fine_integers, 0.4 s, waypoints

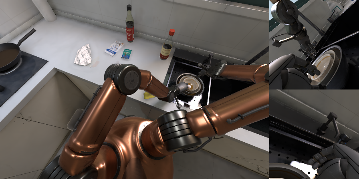R 292 -632 21, 23 17 -96, 38 -92 -7, 28, tips 11 15 104, 18 55 105, 3 56 105, -11 56 102. L 225 -441 24, 8 -43 -90, -23 87 -44, 26, tips 12 -23 105, 18 -56 106, 4 -68 107, -10 -56 102. Camera 40 -25 659, 43 -17 -88, -37 -93 0
29245,-63170,2093,-29419,-5601,-3986,2821,1106,1453,10433,1791,5512,10505,338,5556,10472,-1058,5570,10211,22512,-44142,2440,-3727,30148,-7014,2563,1204,-2343,10472,1764,-5558,10566,366,-6776,10692,-1014,-5582,10203

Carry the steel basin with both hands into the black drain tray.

28471,-62117,9267,-29447,-5614,-3985,2007,1215,2239,10454,1794,5505,10502,335,5563,10469,-1062,5577,10208,21631,-41032,9608,-3716,30161,-6986,1969,1223,-2352,10474,1772,-5508,10569,366,-5591,10567,-1013,-5614,10230
